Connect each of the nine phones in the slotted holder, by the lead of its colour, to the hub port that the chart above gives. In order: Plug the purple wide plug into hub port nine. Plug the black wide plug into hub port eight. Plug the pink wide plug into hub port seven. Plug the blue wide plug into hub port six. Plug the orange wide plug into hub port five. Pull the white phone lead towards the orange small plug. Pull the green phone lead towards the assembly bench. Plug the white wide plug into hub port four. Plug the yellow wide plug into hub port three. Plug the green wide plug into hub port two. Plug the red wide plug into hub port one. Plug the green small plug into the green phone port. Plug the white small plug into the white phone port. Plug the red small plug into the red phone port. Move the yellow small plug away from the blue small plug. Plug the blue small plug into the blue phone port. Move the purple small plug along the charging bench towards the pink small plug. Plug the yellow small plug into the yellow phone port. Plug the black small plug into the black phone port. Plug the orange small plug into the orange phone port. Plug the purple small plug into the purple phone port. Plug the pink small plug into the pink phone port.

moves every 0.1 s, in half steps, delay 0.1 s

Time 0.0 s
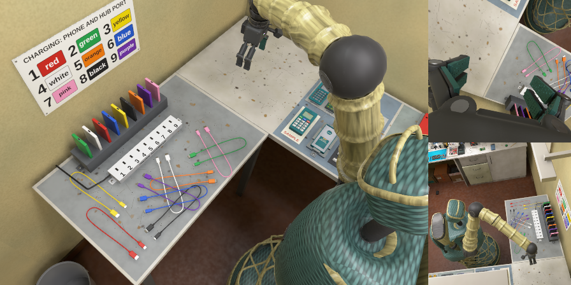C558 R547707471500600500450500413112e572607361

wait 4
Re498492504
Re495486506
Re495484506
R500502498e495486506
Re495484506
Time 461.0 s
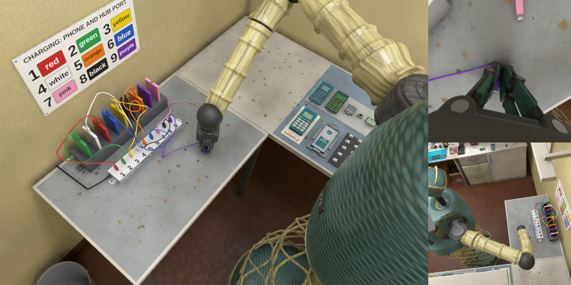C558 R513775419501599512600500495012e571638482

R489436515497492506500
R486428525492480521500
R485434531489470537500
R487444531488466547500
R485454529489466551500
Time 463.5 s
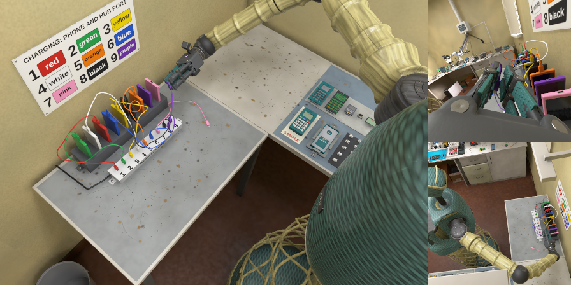C558 R475726456448503415427551546012e590642487

R426492518532500551500
R418504517528500545500
R423518513519500530500
R437532508509502515500
R461532505503502506500
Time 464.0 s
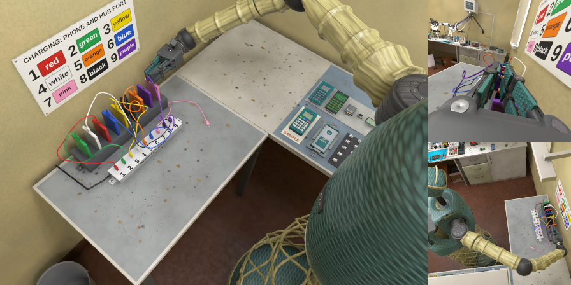C558 R455728461448503415415508552012e574651482

R484526501
R496514498
R498504496
hold
hold
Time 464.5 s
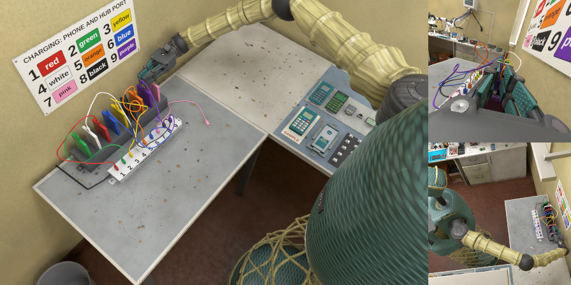C558 R451733462447503415415506553012e570654480

hold
hold
R502498500
hold
R502498500
hold
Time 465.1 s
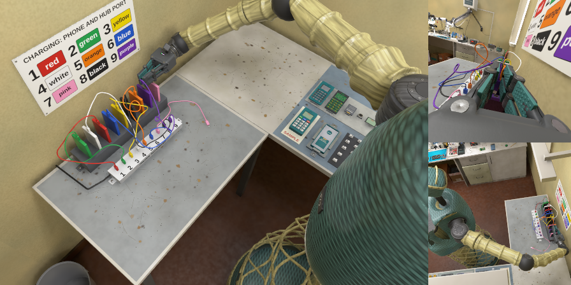C558 R452733462447503415415506553012e570654480

hold
R500498498
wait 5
R500498496
hold
R498502498496500504500
R498504498491500507500
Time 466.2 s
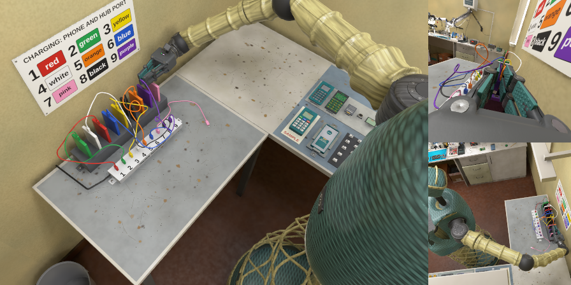C558 R452732462447503415415506553012e570655480

R498506496489500511500
R500504498489502511500
R502504496489502509500
R502502496491502509500
hold
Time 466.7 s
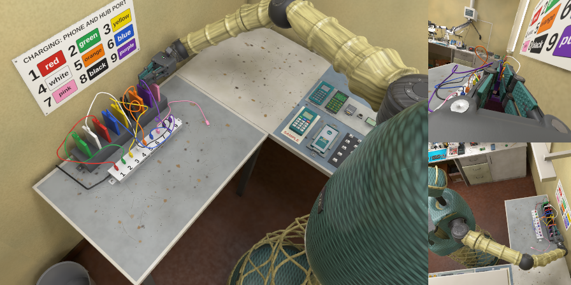C558 R452734462447490416415504553012e569662478

R498500496
hold
hold
hold
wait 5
R495502506500498500506
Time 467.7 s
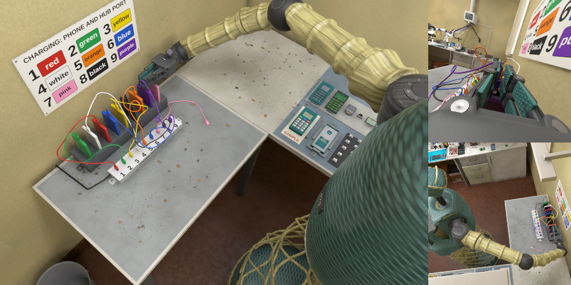C558 R452734461447488416416503553012e569663478

R493504509
R493506505e496514498
R496506500e502508500
R498504496
R495502493
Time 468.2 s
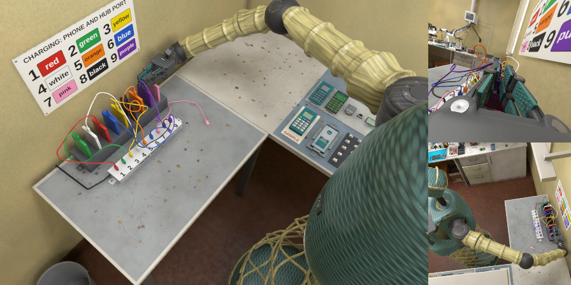C558 R450736463447488416415503553012e567665477

R495508492
R495508492502500500500
R500506498506500499500
R506504505512502495500
R507502509517502493500
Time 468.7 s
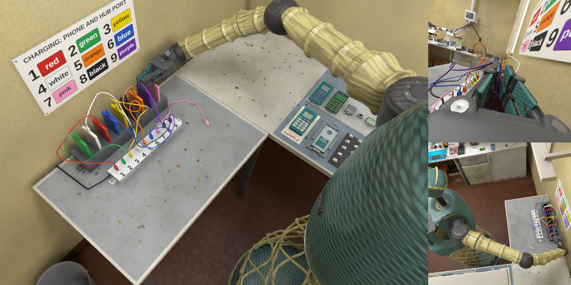C558 R450736462447491416415502553012e567664477

R507500507517500493500
R507502509515500491500
R509502509515502493500
R509504511
R507504509504500496500
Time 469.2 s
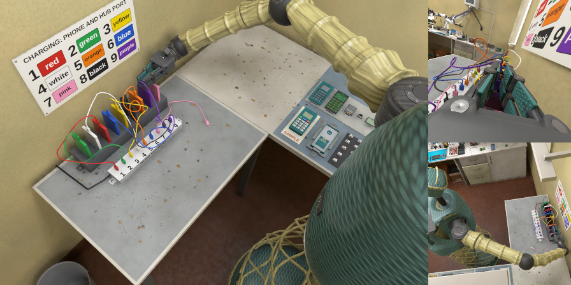C558 R451736462446504416416499554012e570657480

hold
hold
hold
R507506507502510498500
R509506507502516498500
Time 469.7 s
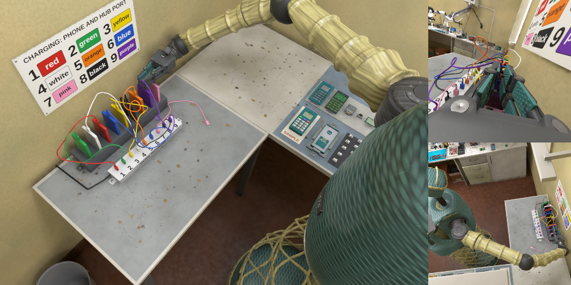C558 R451736463445504416416500555011e571657480

R509504507502512498500
R506504505502504496490
R502504500
R500504500
hold
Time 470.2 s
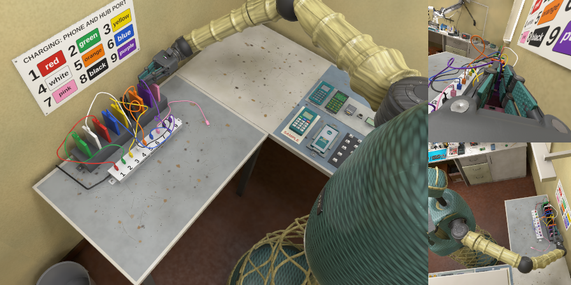C558 R451736463440505420420500561011e574655482

R500506498
R500512498
R500518500
R502522500
R502526500
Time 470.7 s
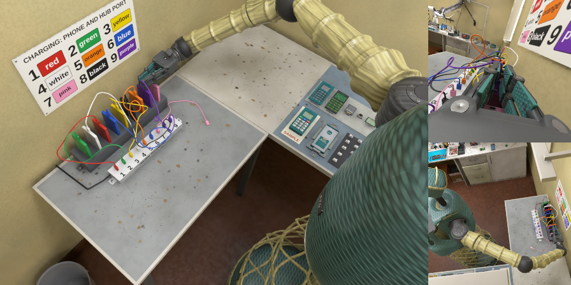C558 R451737463440504420420500561011e573657481

R502524500
R502522500
R502516500
R502508500504500496500
R502506500
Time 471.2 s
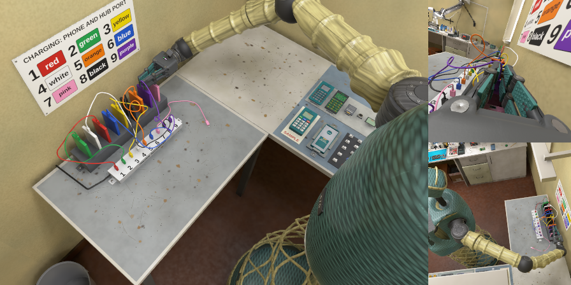C558 R451737463439504421420500561011e574657481

hold
hold
R504506500502510498500
R506506503502518498500
R506510503502514498500
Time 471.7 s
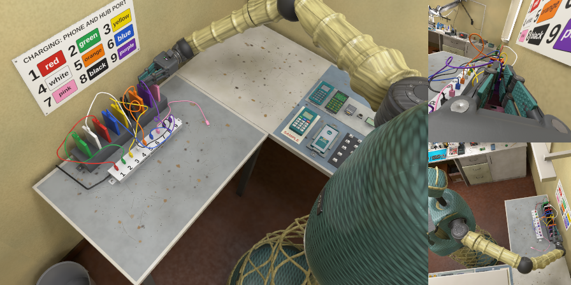C558 R451737463435504425424500566011e577656483

R502514500
R500520500
R502524500502502498500
hold
hold
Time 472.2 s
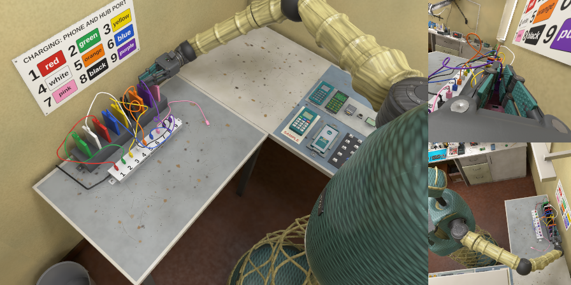C558 R452737463432502426426499568011e578657483

R500516500
R500508500
R502506500
R502506500
hold
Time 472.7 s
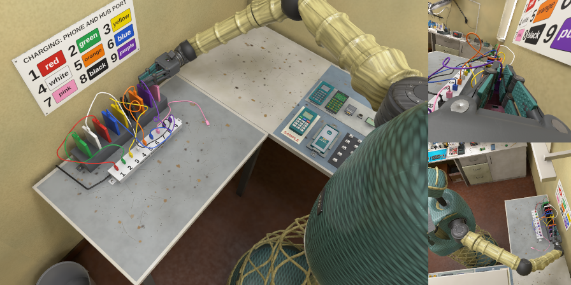C558 R451737463433504426426500567011e578656483

R502506500
R502506500502502498513
hold
R502502500502500498500
hold
R500498498
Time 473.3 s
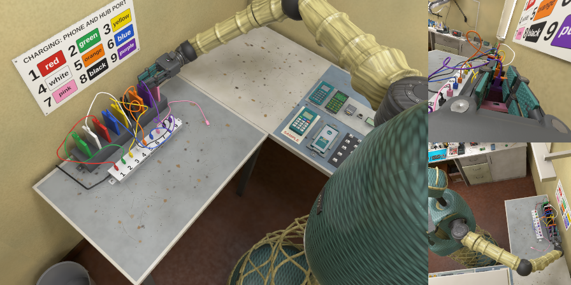C558 R452738463433505426426500568024e579655483

R506498505
R515494515
R526478526
R531454533
R530420527
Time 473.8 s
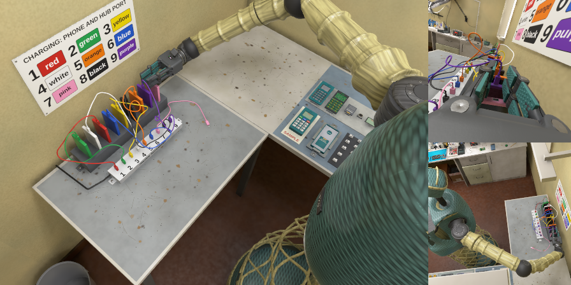C558 R456735467432505427426500568024e584652485

R525398514504498500500e560450521
R528414502520490506500e555452517
R537448495535480513500e539454509
R535476493545472514500
R529492491549464512500
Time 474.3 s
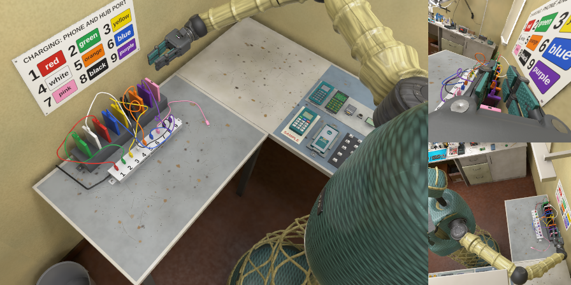C558 R464715470439515422421484559024e597638489

R525500486551460513500
R523502484549458512500
R523504486547456516500
R523508486545454518500
R525512486544452520500
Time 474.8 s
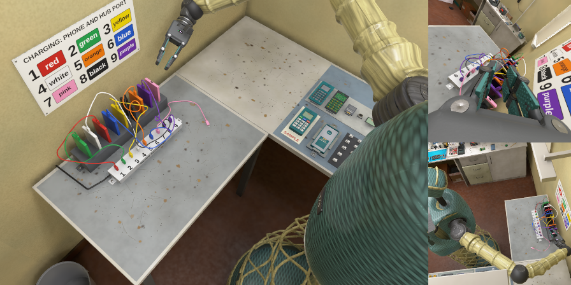C558 R471715467465545418412455513024e593629488

R525512484542452522500
R525510486540452524500
R527512488538452523500e500482498
R529512489538452523500
R529512489538454523500
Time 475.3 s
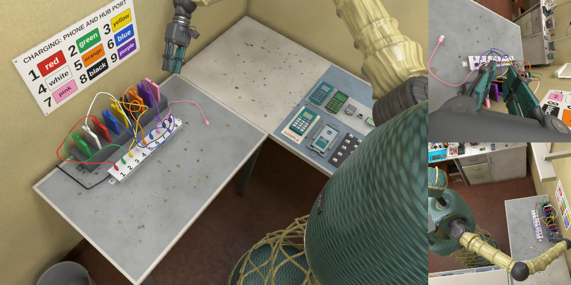C558 R479719464486569429430443457024e592622487

R529512489538454521500
R529512491538454521500
R527512490538454521500
R527512492538454519500e516476499
R527512494541454516500e516478499
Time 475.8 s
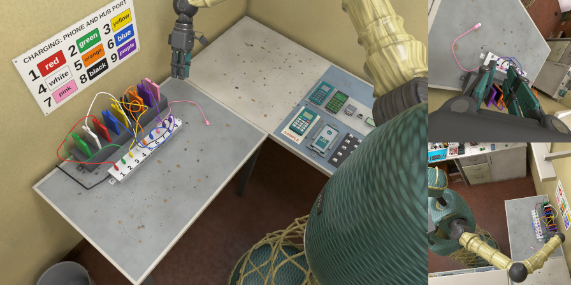C558 R486723461495589455470455416024e597615487

R527512494539454513500e508474497
R523512492539450511500e501472494
R521512492537448509500
R521514494534446507500
R520514496530446505500
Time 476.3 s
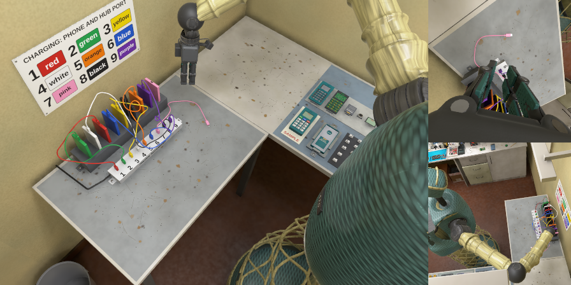C558 R493726460498599487518488402024e597609486

R520514496526442502500
R518516496520440500500e494492497
R516516497514440499500e502506502
R516518497510438497500
R516522497506438497500
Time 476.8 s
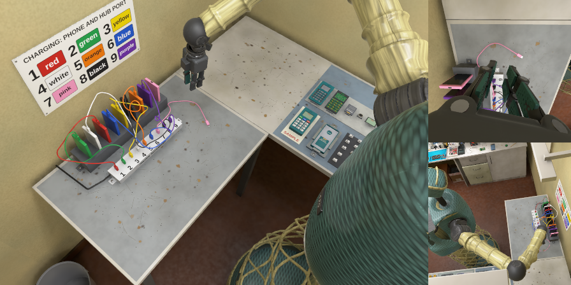C558 R498731459498600505568505427024e596607485

R514522495504438496500e502508502
R512524495504438496500e500510502
R512526495502436496500e498510502
R513530493503436494500e494510501
R517534493502438496528
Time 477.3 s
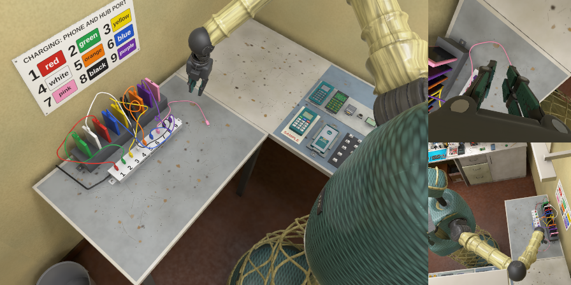C558 R502738458497600507597504478024e595609485

R519544490502438496500
R519554488502440496500e484518501
R519570486502446496500e474526500
R523586486500456496500e464532497
R521588490500476498500e464534497
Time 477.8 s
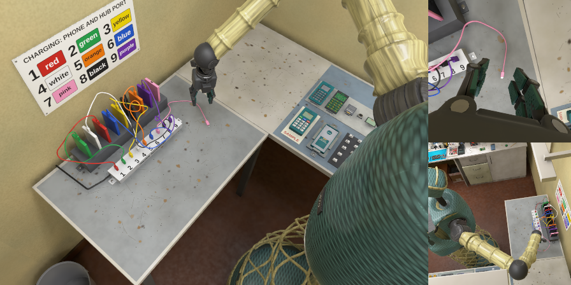C558 R507754455498600507595500533052e589615485

R515578493500492500500e468536497
R508554495e476528498
R504532498
R500514498
hold
